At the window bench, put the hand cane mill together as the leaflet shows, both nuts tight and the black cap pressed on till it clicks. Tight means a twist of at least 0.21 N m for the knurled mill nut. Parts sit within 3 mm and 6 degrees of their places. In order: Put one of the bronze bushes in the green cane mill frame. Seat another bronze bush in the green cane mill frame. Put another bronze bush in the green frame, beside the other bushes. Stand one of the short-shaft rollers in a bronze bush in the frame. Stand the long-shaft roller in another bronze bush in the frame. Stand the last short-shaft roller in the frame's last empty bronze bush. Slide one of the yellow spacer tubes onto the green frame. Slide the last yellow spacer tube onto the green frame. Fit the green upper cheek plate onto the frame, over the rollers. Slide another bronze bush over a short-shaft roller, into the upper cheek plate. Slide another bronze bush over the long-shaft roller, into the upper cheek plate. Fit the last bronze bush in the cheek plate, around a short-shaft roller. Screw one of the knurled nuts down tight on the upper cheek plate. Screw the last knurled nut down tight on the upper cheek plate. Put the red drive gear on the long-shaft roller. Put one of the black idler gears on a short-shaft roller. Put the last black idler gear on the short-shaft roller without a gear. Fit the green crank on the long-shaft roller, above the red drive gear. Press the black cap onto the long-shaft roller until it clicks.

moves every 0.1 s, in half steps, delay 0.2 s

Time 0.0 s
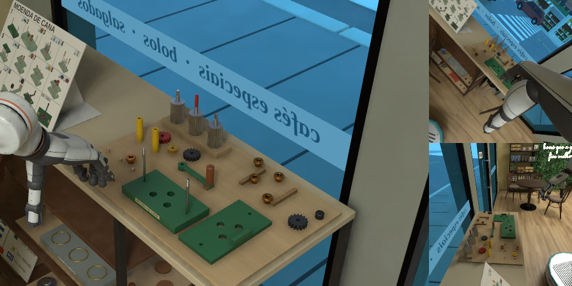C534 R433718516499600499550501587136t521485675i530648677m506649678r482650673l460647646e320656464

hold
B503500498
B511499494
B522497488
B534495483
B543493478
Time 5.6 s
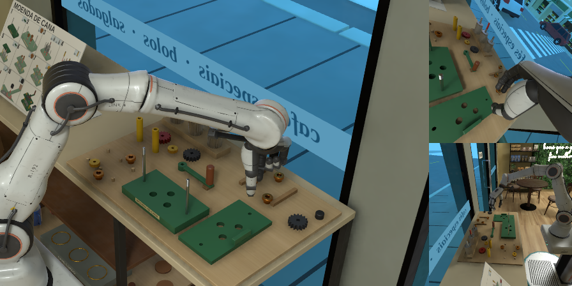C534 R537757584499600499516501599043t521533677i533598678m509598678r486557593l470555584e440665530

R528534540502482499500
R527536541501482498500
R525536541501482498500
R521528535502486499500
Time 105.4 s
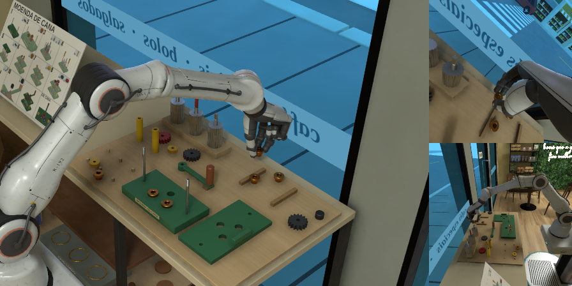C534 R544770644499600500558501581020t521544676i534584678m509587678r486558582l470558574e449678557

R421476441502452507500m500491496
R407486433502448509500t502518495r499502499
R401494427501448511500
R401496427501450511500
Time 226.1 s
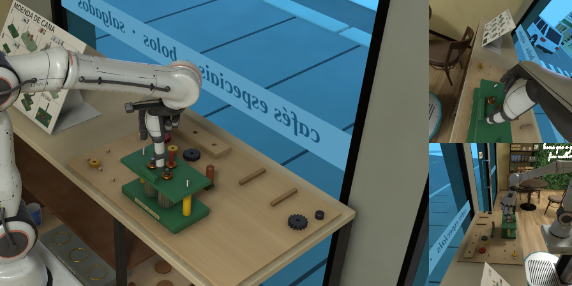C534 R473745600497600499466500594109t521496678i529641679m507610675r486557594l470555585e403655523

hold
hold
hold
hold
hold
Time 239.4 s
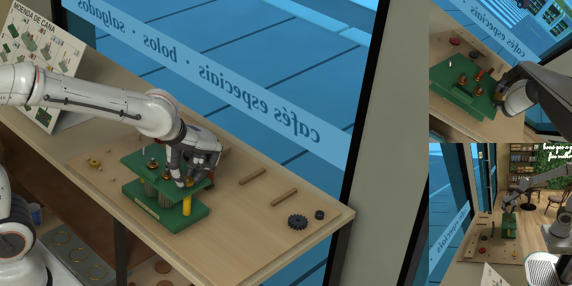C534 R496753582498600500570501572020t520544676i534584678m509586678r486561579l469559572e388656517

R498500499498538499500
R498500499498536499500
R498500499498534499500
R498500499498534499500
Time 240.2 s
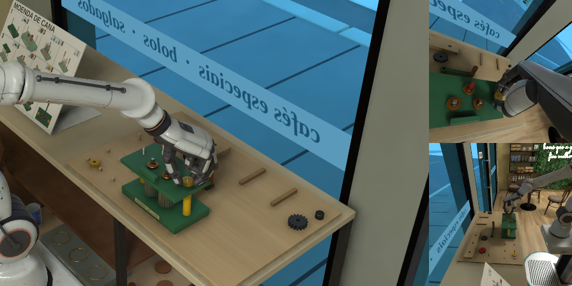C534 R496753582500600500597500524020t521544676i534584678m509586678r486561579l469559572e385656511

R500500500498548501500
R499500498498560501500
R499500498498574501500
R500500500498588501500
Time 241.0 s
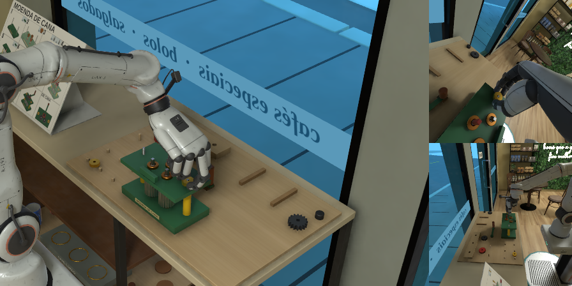C534 R496753582501600501572499431020t522544676i534585678m509586678r486561579l469559572e402655524

R501500498499596504500
R501500498499596502500
R499500498499598502500
R499500498499600502500
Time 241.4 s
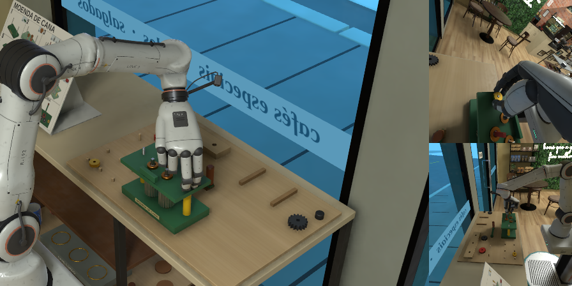C534 R496753582501600500509499400020t522544676i534584678m509586678r486561579l469559572e417659540

R499500498501600502500
R499500498501600502500
R499500498501598502500
R499500498503598503500
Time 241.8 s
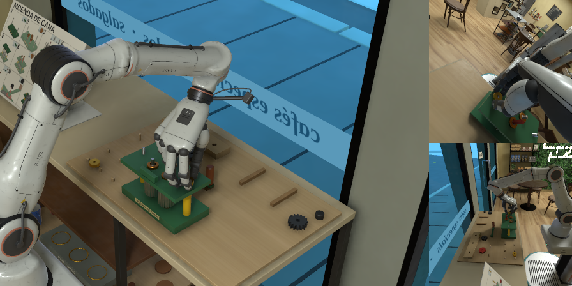C534 R496753582502600498439500421020t522544676i534584678m509585678r486561579l469559572e431665548

R499500498504596501500
R499498498502584501500
R499498498502564501500
R499500498504538501500
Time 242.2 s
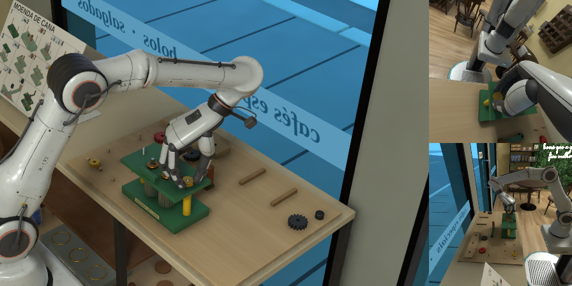C534 R496753582500600497402500481020t521544676i534584678m509585677r486561579l469559572e439668545

hold
hold
R499498498t502520494i497488496m500492497
R501498498t501508498i499496498m500497499
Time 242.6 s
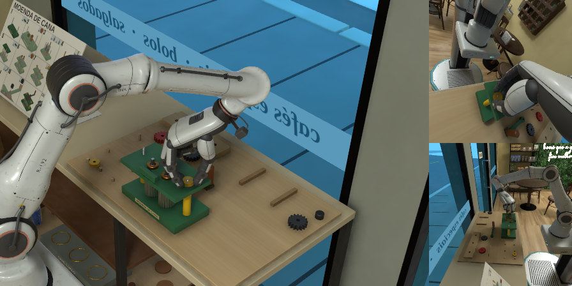C534 R496753582499600498400499504020t521544676i534584678m509585678r486561579l469559572e439667541

Rt500499500i500501500m500501500
hold
Rt500498500i500501500m500501500
R499496498501494498500t500498500i500501500m500502500
R498492499501468498500t500495500i500505500m500505500r500499501l500499501
R498490499500436500500t500495500i499510499m500508499r500498506l500498505
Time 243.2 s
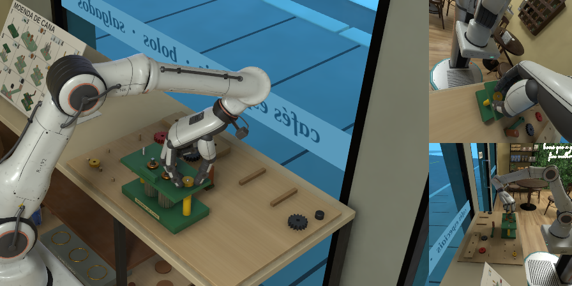C534 R496753581499600499400499504025t521542676i534587679m509588678r486561579l469559572e439667541

R498490499498416499500t500498500i499508499r500498505
R498492501498406499500i500504500m500503500r500498509l501498508
R498492501498402501500l501499505
R498496499496402501500i500499500r500499506l500500504
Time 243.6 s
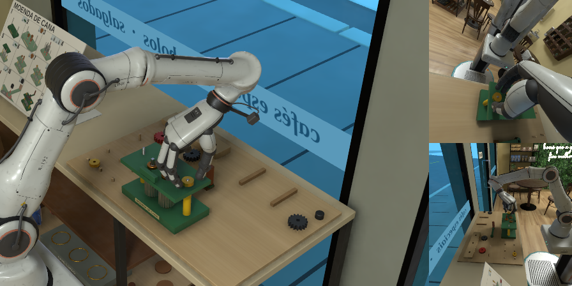C534 R496751581501600500410501456037t521537677i533596678m509596677r486559585l469557577e438667545

R499498498496402499500l500500502
R498498499498402499500r500500503l501500502
R498496499498402499500l501500502
R498496499499404498500r500500502l501500502
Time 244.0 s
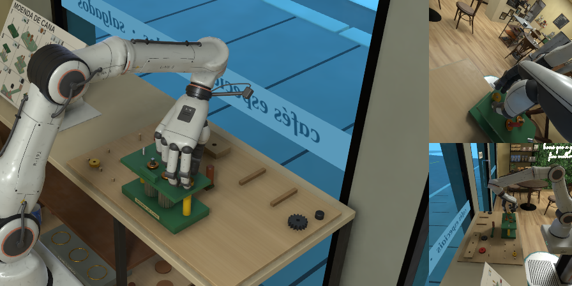C534 R496751582500600500464500407036t521538677i534595678m509596678r486557592l469556582e430664548

R497496497499402498500l500499501
R497498497501402498500
R499498498501402498500
R498496499501402498500
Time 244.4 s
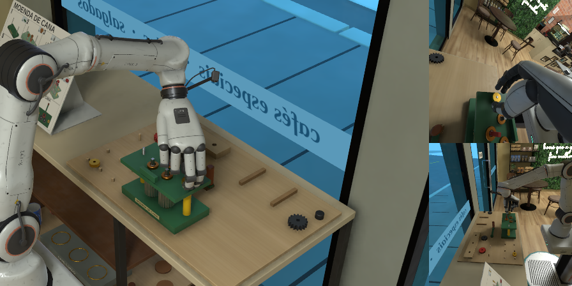C534 R496751582500600499535499406036t521538677i534595678m509596678r486557594l470556584e416658539

R496496499501402498500
R497498497502404499500
R497498497502412499500
R499498498503420497500
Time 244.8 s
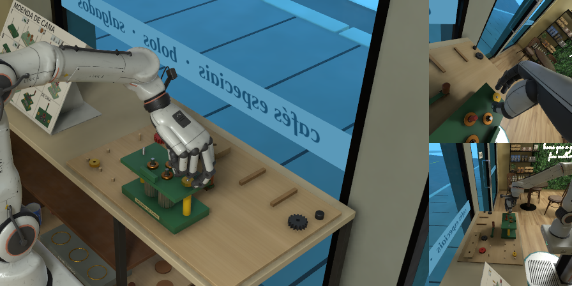C534 R496751582499600498589500455036t521538677i534595678m509596678r486557594l469555584e400655522

R499498498503430497500
R499498498504440499500
R499498498504450499500
R501496498502454499500
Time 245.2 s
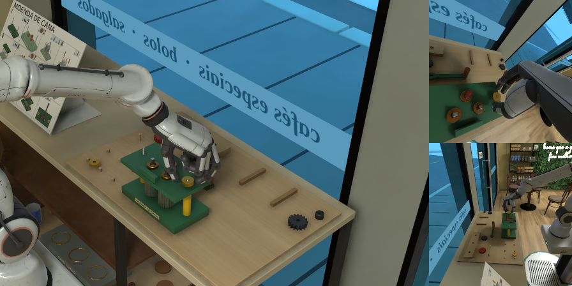C534 R496751582499600498599501511036t521538677i534595678m509596678r486557594l469555584e388656512

R501498498502458499500
R501498498502462499500
R501500498502464499500
R501500498502464501500
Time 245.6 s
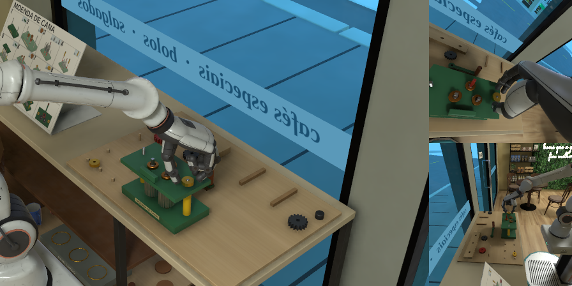C534 R496751582499600498591502541036t521538677i534595678m509596678r486557594l469555584e384657512

R501500498502462501500
R501498498502460501500
R501500498502458501500
R502500501501452502500
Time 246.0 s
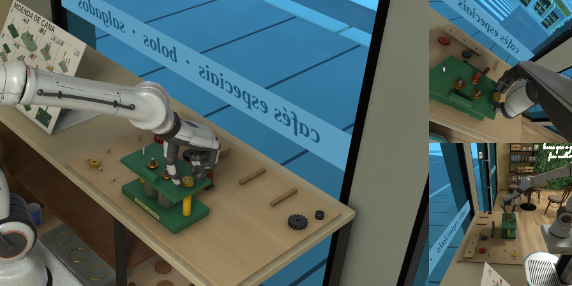C534 R495751582500600498573501568036t521538677i534595678m509596678r486557594l469555584e384656514

R500500500501446502500
R502500501503444503500
R501500498503436503500
R501500498501426502500
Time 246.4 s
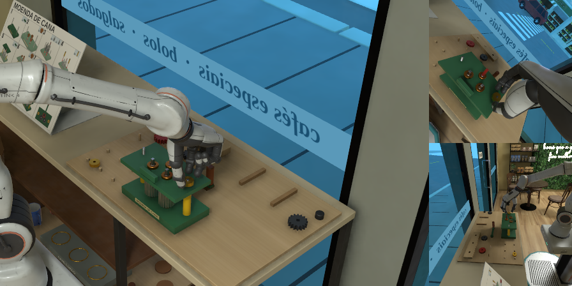C534 R496751582500600498543502590036t521538677i534595678m509596678r486557594l469555584e391655519

R501502498501418502500
R500506500499412504500
R502508501499408504500
R502510501499406504500
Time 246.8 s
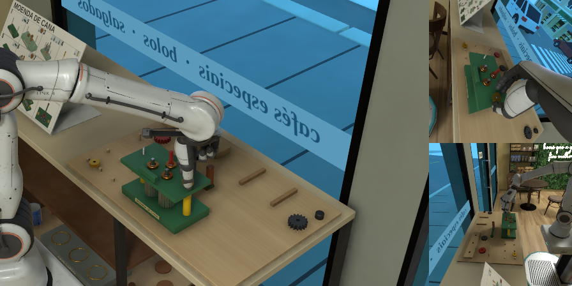C534 R496751581501600499487501599036t521538677i534595678m509596678r486557594l469555584e407655523

R500510500499418504500
R500508500498444506500
R498504499496464505500
R499504498497476503500
